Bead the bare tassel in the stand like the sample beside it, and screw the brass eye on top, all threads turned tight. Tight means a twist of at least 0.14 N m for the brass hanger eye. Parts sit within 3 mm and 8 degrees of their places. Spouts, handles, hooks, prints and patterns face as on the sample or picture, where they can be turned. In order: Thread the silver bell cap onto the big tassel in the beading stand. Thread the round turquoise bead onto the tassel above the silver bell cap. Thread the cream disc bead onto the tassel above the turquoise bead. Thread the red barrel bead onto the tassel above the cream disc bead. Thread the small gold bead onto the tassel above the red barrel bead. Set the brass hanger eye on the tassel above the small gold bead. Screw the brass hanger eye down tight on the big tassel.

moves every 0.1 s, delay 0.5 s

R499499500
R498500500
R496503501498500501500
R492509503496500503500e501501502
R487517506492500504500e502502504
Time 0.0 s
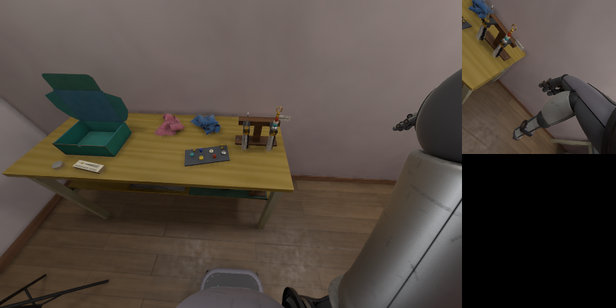C549 R607567320500600500503500600081t513490603i518589604m503590605r489590602e541515270

R481525508488499506500e503503505
R475532510484499507500e503505508
R469538511481499508500e504507510
R465543511478499507500e504508511
R460546511476499506500e505509512
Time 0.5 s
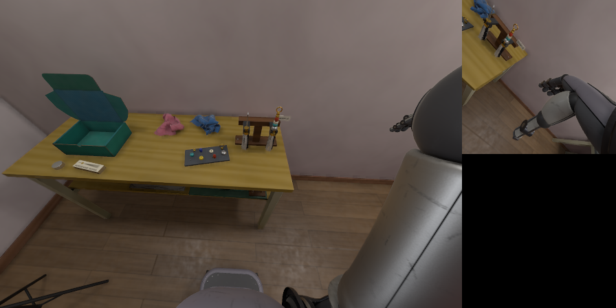C549 R605570321497600496503504600081t513490603i518589604m503590605r489590602e541515271

R456548511475498504500e505510513
R452548511475497502500e505511514
R450547511475496499500e505512515
R447545512477496495500e504513515
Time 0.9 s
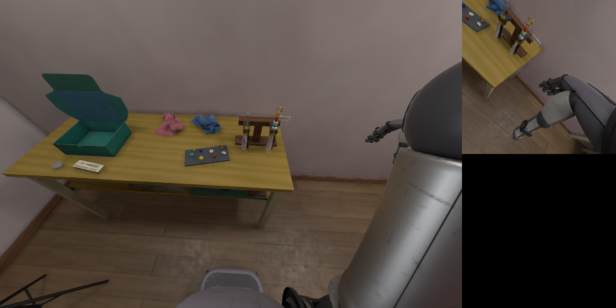C549 R596582324489596475501525597081t513490603i518589604m503590605r489590602e542517274

R445542514481495492500e504513515
R442538517486494490500e503514514
R439533520492492489500e504514514
R435529524498492489500e504514513
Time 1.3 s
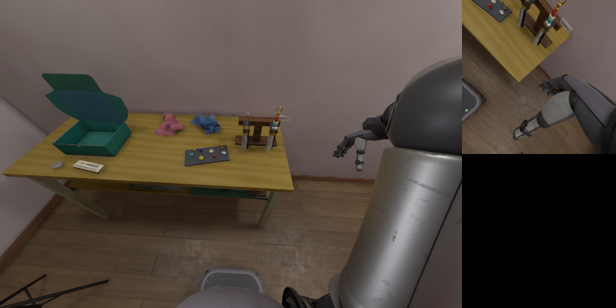C549 R583596326487586451498549587081t513490603i518589604m503590605r489590602e543520277

R431522528504492489500e504513512
R427516532510493492500e505514512
R425510533516495495500e507514511
R426505531520497500500e512514509
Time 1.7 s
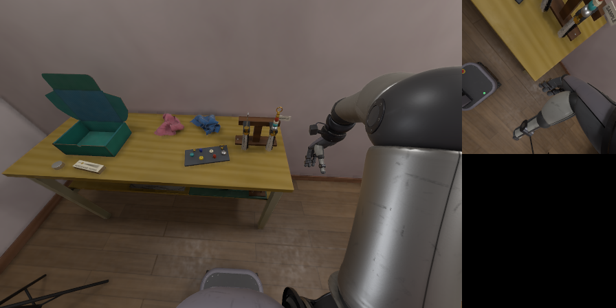C549 R562612331500573432498568573081t513490603i518589604m503590605r489590602e544525284

R432501526521499506500e520515507
R443500518521501511500e531517505
R456500511520502515500e541520501
R469499504518503518500e548522497
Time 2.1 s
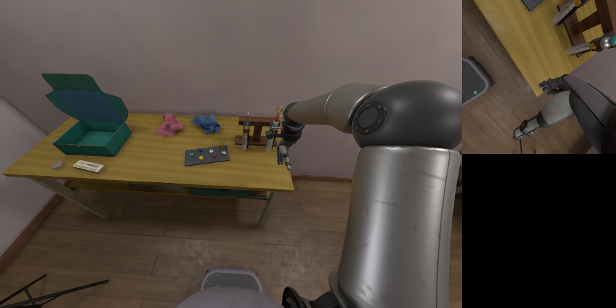C549 R542618340513576436499564576081t513490603i518589604m503590605r489590602e545529287

R478496499517503519500e551524493
R484492496516503520500e551525489
R487489495515502519500e547525486
R490485495514502518500e542524484
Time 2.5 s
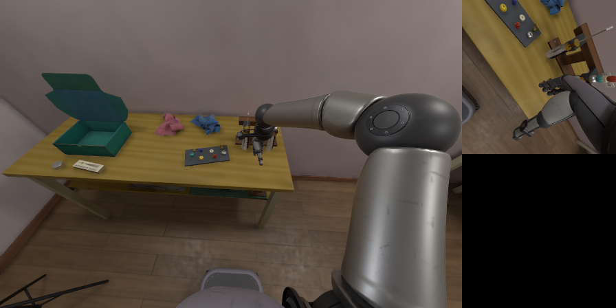C549 R519620349506591458494542590081t513490603i518589604m503590605r489590602e554536290

R493483495513502517500e536522484
R494482495512502515500e530518484
R495482496510502513500e524515486
R496484497508501510500e518513489
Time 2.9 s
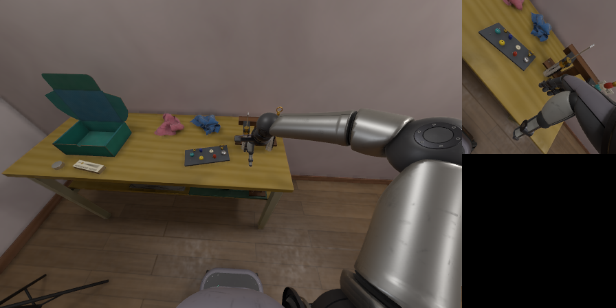C549 R512619350487596474490525596081t513490603i518589604m503590605r489590602e567542289

R497487498506501507500e513509491
R498492498504501504500
hold
R499498499501500501500
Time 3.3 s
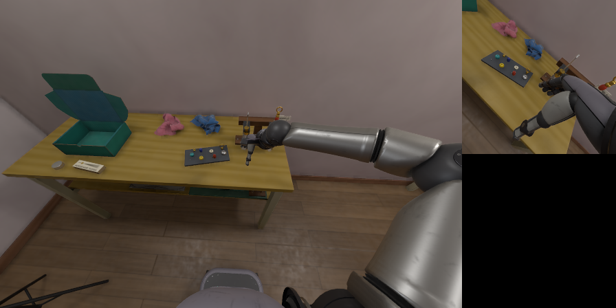C549 R509613349466594490489507599081t513490603i518589604m503590605r489590602e582550282

hold
hold
hold
hold
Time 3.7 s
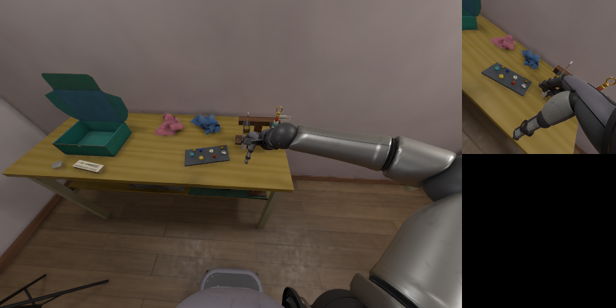C549 R508609348460591496490500600081t513490603i518589604m503590605r489590602e585552280

hold
R498499499
hold
hold
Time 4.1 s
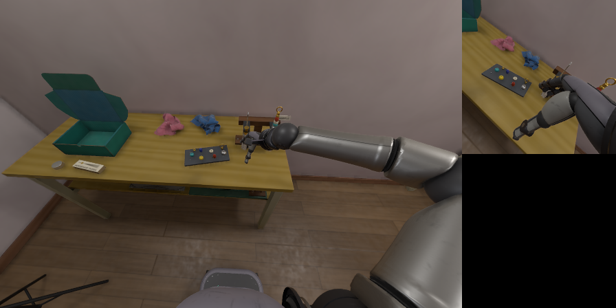C549 R508609348459591496490500599081t513490603i518589604m503590605r489590602e585552280

R498499499
B506503500
B517509500
B530516500
B541521499
B550525499
B556529499
B559530499
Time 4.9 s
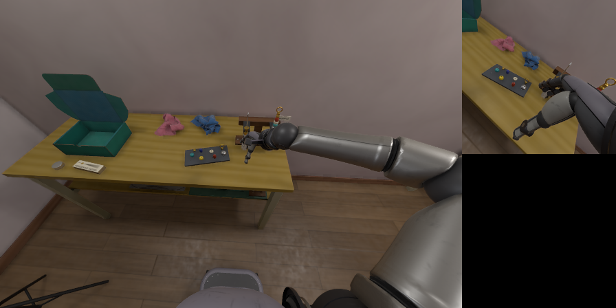C549 R508608349459591496490499599081t513490603i518589604m503590605r489590602e584552282

B558530499
B555528500
B548525500
B540521500
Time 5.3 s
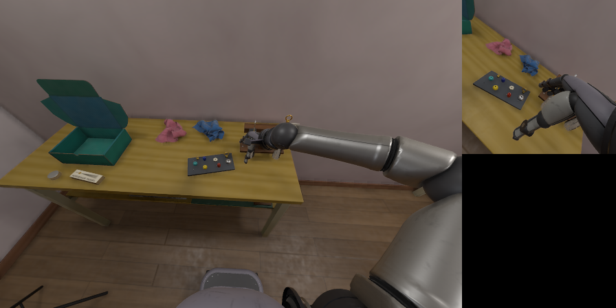C549 R508609348459591496490500599081t513490603i518589604m503590605r489590602e585552280

B529515499
R500498496 B517509500
hold
hold
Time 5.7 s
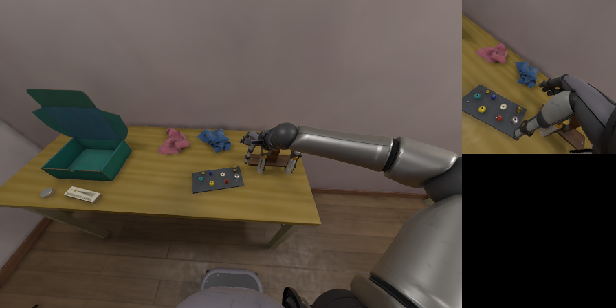C549 R508609348459591496490500599081t513490603i518589604m503590605r489590602e586552279

hold
hold
hold
hold
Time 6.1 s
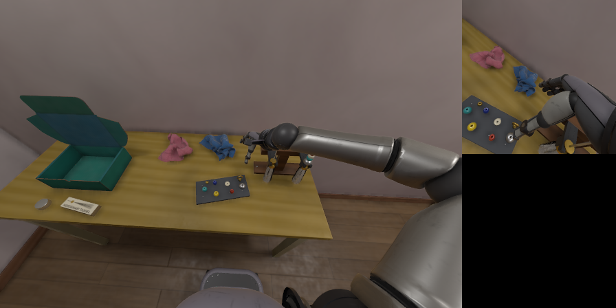C549 R508609347459591496490500599081t513490603i518589604m503590605r489590602e586552278

hold
hold
hold
Ri499500500m500496500r500499500
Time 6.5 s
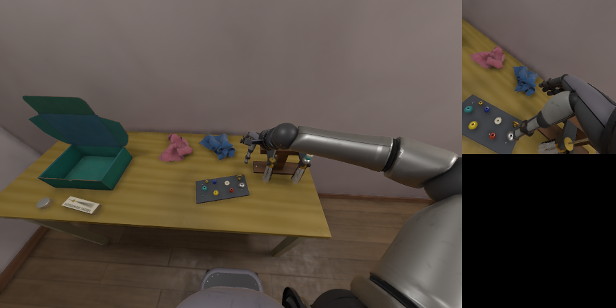C549 R508609348459591496490500599081t513490603i518589604m503590605r489590602e585552280

Ri498500500m500476497r500485501
Ri496500500m501455480r500459492
Ri496500500m501454466r502447467
Rm501472462r502462457
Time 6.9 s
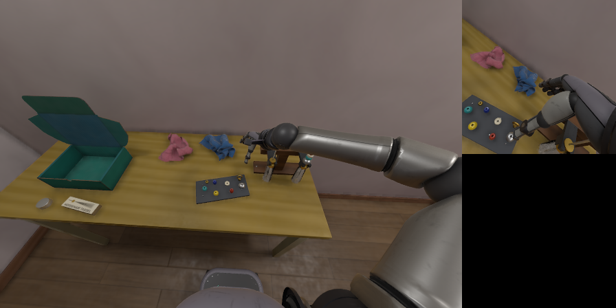C549 R508609348459591496490500599081t513490603i518589604m503590605r489590602e585552280

Rm501490475r502483465
hold
Rm501499496r500499494
R499500499t500503501i500496501r500500496
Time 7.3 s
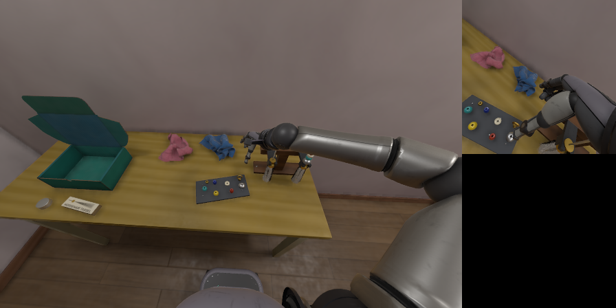C549 R508609348459591496490500599069t513490603i515589604m504555595r489561600e585552280

R499506499500503500500t500511501i500488501m500500499
R499514498500506500500t500511501i500488501
R500527497500512500500t500513500i500491499
R501537496500516499500t500511500i500492499
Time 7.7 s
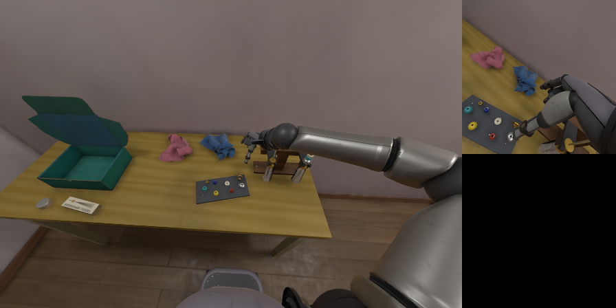C549 R508609348459591496490500599060t513489603i513588604m505537563r491533559e585552280

R501545495500520499500i500496500
R501549494500522500500t500511500i500489500m500500499r500501499
R501551494500523500500t500501500i500497500m500500501
R501552494501523501500t500502500i500498500
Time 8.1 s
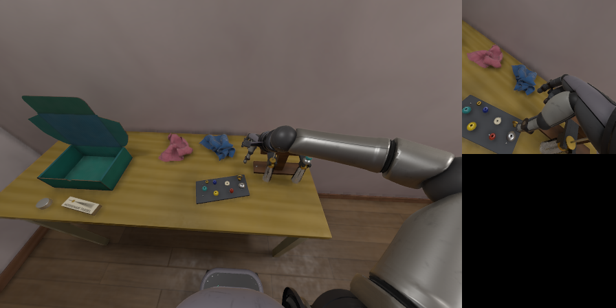C549 R508613348459591498496500600042t513501605i513574606m505537562r491533556e585553281

R502552494501523500500t501511498i501489498m500500499
R503552493501523500500t500501500i499500500m500500499
R504549491500523500500i499502500m500499500
R505545490500522500500m500500501
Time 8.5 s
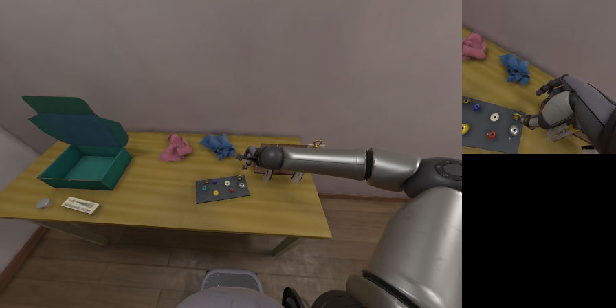C549 R509629346460591508520501598027t513512605i513565605m505537562r491534555e583560285

R505536491500518500500
R504527493500514499500i500501500e490523506
R502515495500508500500
R500507497500504500500
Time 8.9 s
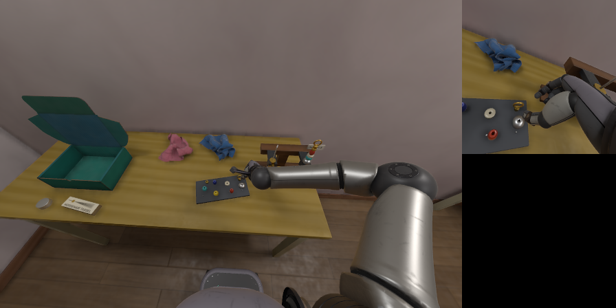C549 R511647345464591518545500589023t513514604i513564605m505537562r491534555e578572291

hold
hold
hold
R497504501
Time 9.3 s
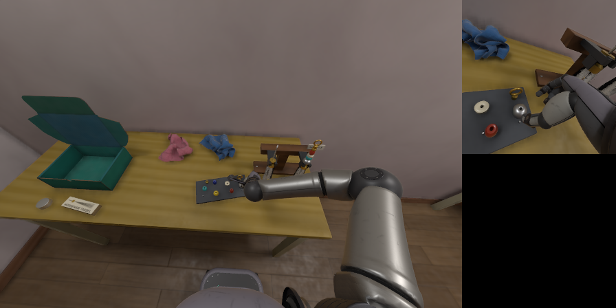C549 R512657343467591524560500580027t513512605i512566605m505537563r491534555e575578294

R494509503
R492515506
R491518507
R492518506
R494516503
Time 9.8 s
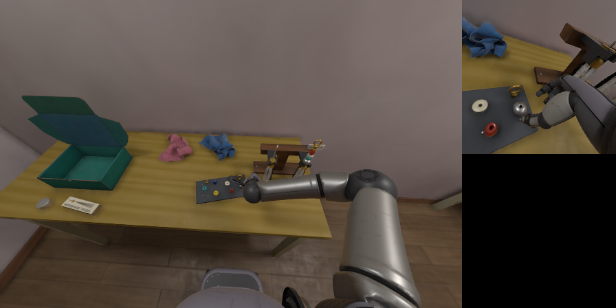C549 R512658342468591525561500579027t513512605i512566605m505537563r491534555e574581294

R496513501
R498511500
R499507500
hold
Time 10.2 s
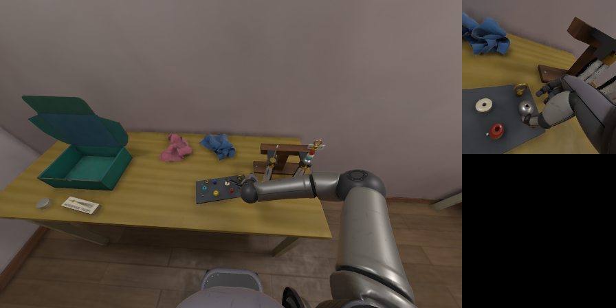C549 R510664345468591525561500579027t513512605i512566605m505537563r491534555e570584296

hold
hold
Rt500505500i500496500
Ri500495500
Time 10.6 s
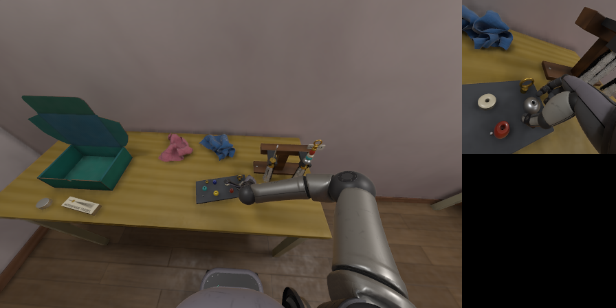C549 R509668345468591525561500579027t513512605i512566605m505537563r491534555e568587297

Rt500505500i500495500
Rt500505500i500495500
Rt500505500i500495500
Rt500505500i500495500
Rt500501500i500499500
Rt500504499i501495499m500500499
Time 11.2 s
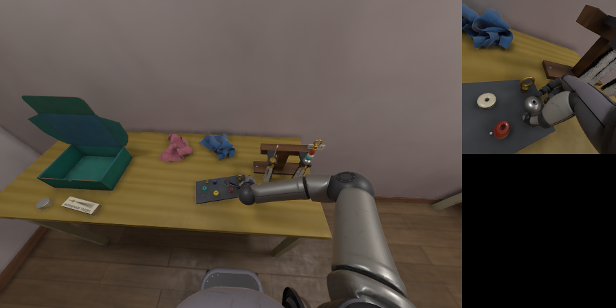C549 R509668345468591525561500579022t513515605i512563605m505537563r491534555e568587296

Rt500509498i501491498m500500497r500500498
Rt501512497i502488497
R499498499m500500497r500500498
R499493499t500512497i501488497m500500497r500500498
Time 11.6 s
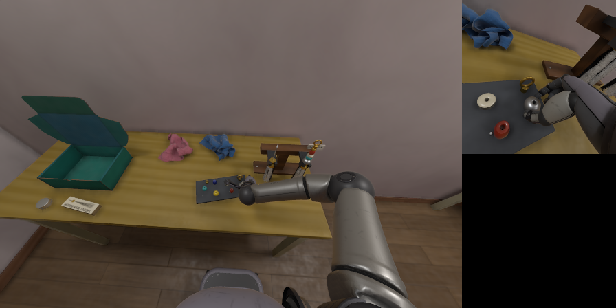C549 R509668345468591525561500579016t513519605i512559606m505537563r491534555e568587297

R499484500r500500498
R500472500500499499500m500500497r500500498
R501461501501496499500t501512497r500500498
R505449501500491500500
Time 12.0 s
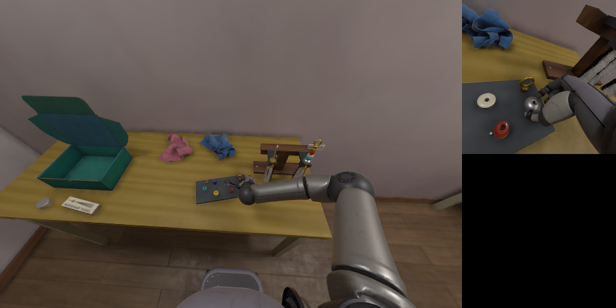C549 R509668345468591525561500579014t513520605i513558605m505537560r491534553e568587296

R508441502500487500500m500500498r500500498
R510435502500484500500
R509433502500483500500
R509433502500482500500i502488497m500501498r500501498e529465470
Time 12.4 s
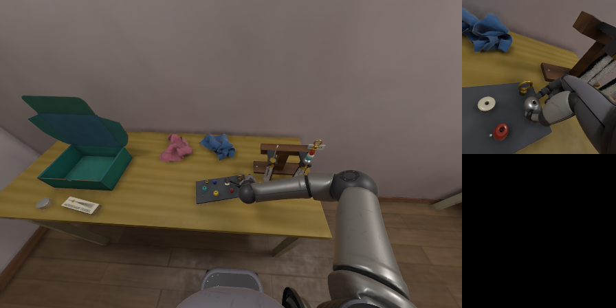C549 R509663345468591525561500579014t513521604i512558605m505537557r491534551e570582296

R509433502500482500500
R511433503500482500500
R515434504500481500500
R522438506500479500500
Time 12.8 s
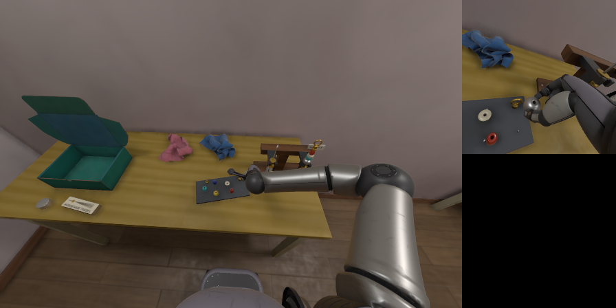C549 R512643346465591520549500587014t513521604i512558605m505537554r491534549e580568290

R531444508500478500500
R541453511500477500500e521502469
R549463512500477500500
R551476512500479500500
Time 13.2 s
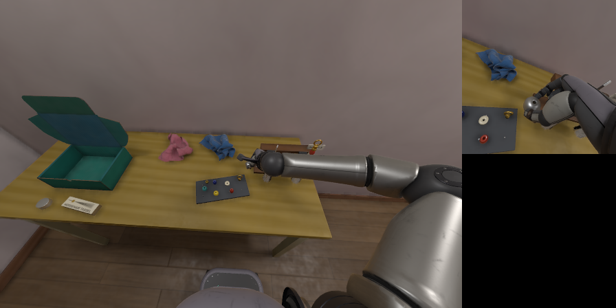C549 R516621347461591512530500596014t513521604i512558605m505538553r491535547e588558279

R548486511501482500500
R538494509501486500500
R527498506500490500500
R514499503
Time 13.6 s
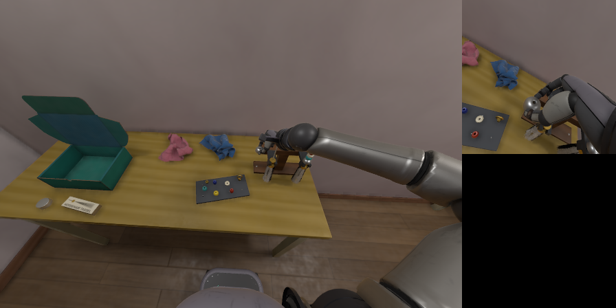C549 R527603350460591502505500600014t513521604i512558605m505538553r491535547e595557269

R505500501500498499500
hold
R499500499
hold
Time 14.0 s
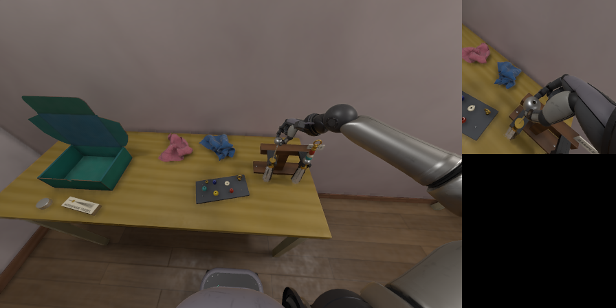C549 R541598353459591495487500599014t513521604i512558605m505538553r491535547e597560266

hold
R492502498
R485505498
R482509497
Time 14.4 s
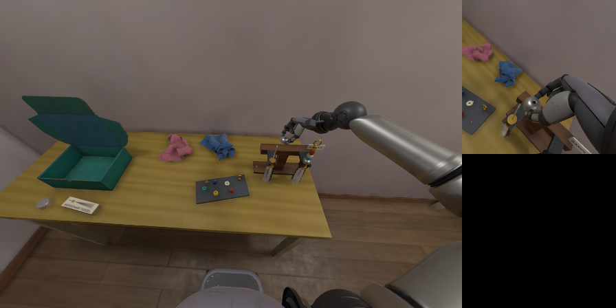C549 R545598354460591493482500598014t513521604i512558605m505538553r491535547e597560266

R485511498
R491512498
R496512499
R499514499
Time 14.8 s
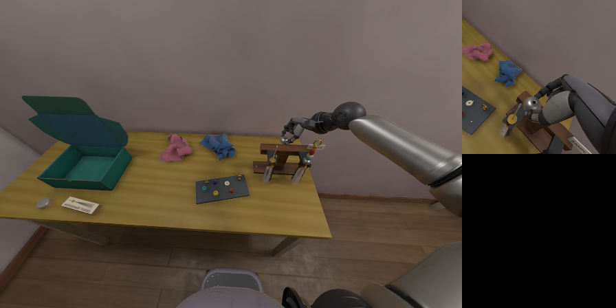C549 R544599354460591493482500598014t513521604i512558605m505538553r491535547e597560266

R499517499
R499523499
R498527500
R499531499
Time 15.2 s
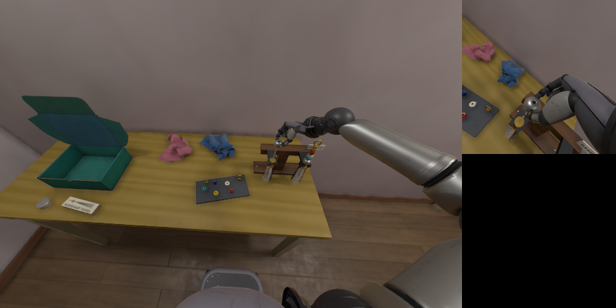C549 R540603353460592493482500598014t513521604i512558605m505538553r491535547e597560267

R499531500e500512504
R499531499
R499529500
R499523499
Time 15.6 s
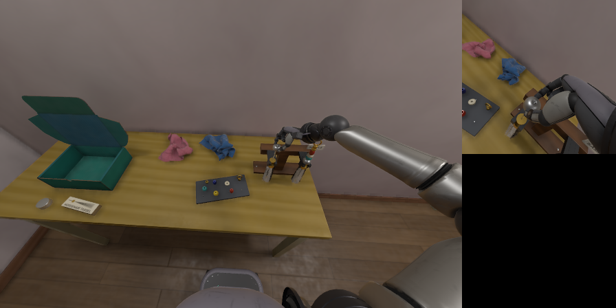C549 R540610353460591493482500598014t513521604i512558605m505538553r491535547e597562268

R499517499
R499510499
hold
hold
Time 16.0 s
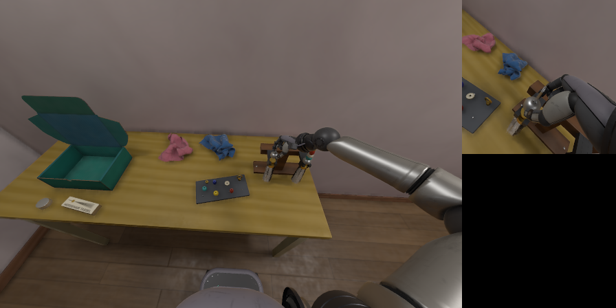C549 R540619353460591493482500598014t513521604i512558605m505538553r491535547e597565269

hold
Rt500508498i501491498r500501500
Rt500503500i501497500
R499498500t500499500i500501500r500499500
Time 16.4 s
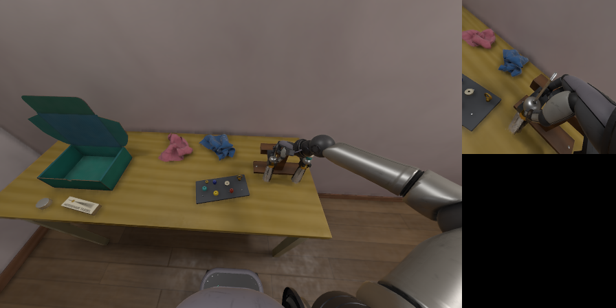C549 R540625353460591493482500598014t513521604i512558605m505538553r491535547e596567270

Rt500498500i500502500r500499500
Rt500497500i500503500
Rt500496500i500504500
Rt500495500i500505500m500499504r500499504
Rm500500505
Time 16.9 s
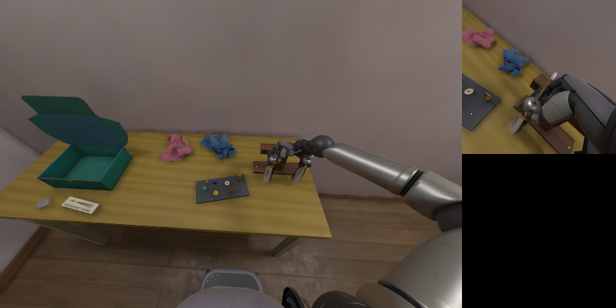C549 R540625353460591493482500598016t513520605i513559606m505538553r491536547e596567270

Rm500500505r500499505
Rm500500505r500500505
R499498499m500499504
R499494499m500499504
